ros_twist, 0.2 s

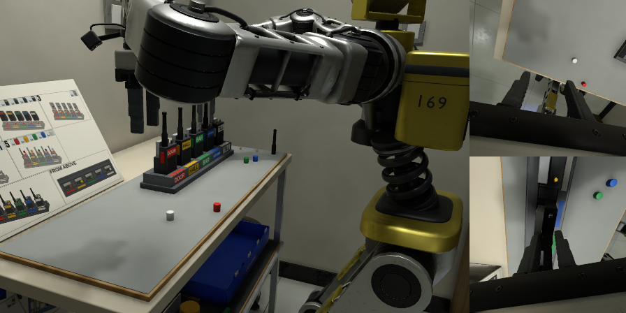R 547 -129 953, 0 0 -100, -86 -51 0, 23. L 351 336 1039, 0 0 -100, 33 -94 0, 54. Base. Camera -120 833 1180, 48 -83 -28, -86 -51 4

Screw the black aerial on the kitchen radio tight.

right_twist: {linear: {x: 0.000, y: 0.000, z: 0.000}, angular: {x: 0.00, y: 0.00, z: 2.19}}
right_gripper: {position: 0.023}
left_twist: {linear: {x: 0.000, y: 0.000, z: 0.000}, angular: {x: 0.00, y: 0.00, z: 0.00}}
left_gripper: {position: 0.054}
cmd_vel: {linear: {x: 0.000, y: 0.000}, angular: {z: 0.00}}
